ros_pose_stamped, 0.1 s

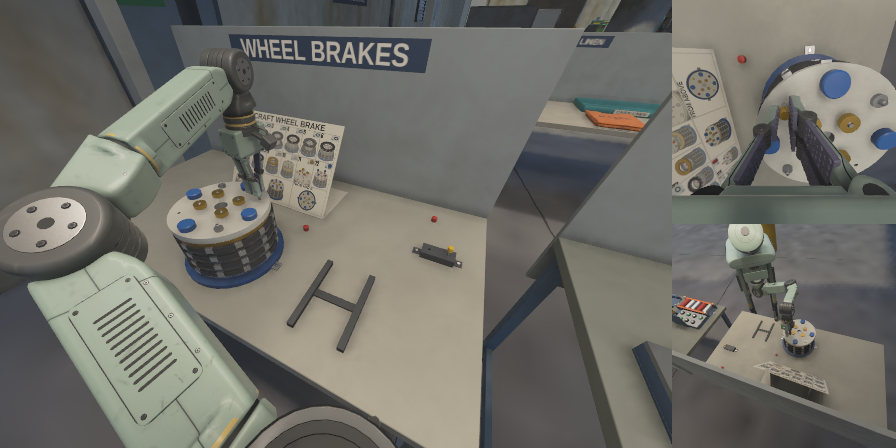R 782 116 196, 0 0 -100, -79 62 0, 12. Base. Head -8 40. Camera 240 -11 510, 76 -10 -64, -13 -99 0
pose: {position: {x: 0.7818, y: 0.1157, z: 0.1960}, orientation: {x: 0.438, y: -0.899, z: -0.001, w: 0.001}}
gripper: {position: 0.0119}
base: {forward: 0.0000, left: 0.0000, turn_left: 0.000}
head: {pan: -0.135, tilt: 0.699}

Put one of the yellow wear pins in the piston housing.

pose: {position: {x: 0.7818, y: 0.1157, z: 0.1900}, orientation: {x: 0.438, y: -0.899, z: 0.000, w: 0.001}}
gripper: {position: 0.0093}
